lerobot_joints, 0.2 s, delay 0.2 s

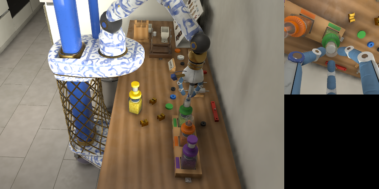R joints 32 41 -16 82 10 61 -136, 445 -360 202, -5 1 -100, 6 100 1, 28, tips 0 -22 147, 20 11 146, -18 10 147. Torso joints 580. Base. Camera 303 -1280 943, -5 77 -63, 100 7 1
{"j1.pos": 31.8, "j2.pos": 41.1, "j3.pos": -16.1, "j4.pos": 82.0, "j5.pos": 10.0, "j6.pos": 60.9, "j7.pos": -135.9, "grip.pos": 20, "thumb_x.pos": 0.0, "thumb_y.pos": -22.3, "thumb_z.pos": 146.7, "index_x.pos": 19.6, "index_y.pos": 11.1, "index_z.pos": 146.4, "middle_x.pos": -18.4, "middle_y.pos": 10.0, "middle_z.pos": 146.6, "t1.pos": 580.5, "forward.pos": 0.0, "left.pos": 0.0, "turn_left.pos": 0.0}

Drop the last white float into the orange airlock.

{"j1.pos": 24.2, "j2.pos": 31.9, "j3.pos": -17.9, "j4.pos": 95.2, "j5.pos": 9.4, "j6.pos": 57.6, "j7.pos": -122.7, "grip.pos": 26, "thumb_x.pos": 0.0, "thumb_y.pos": -26.7, "thumb_z.pos": 146.7, "index_x.pos": 23.8, "index_y.pos": 13.2, "index_z.pos": 146.4, "middle_x.pos": -23.3, "middle_y.pos": 12.9, "middle_z.pos": 146.7, "t1.pos": 580.5, "forward.pos": -0.1, "left.pos": -0.1, "turn_left.pos": 0.0}
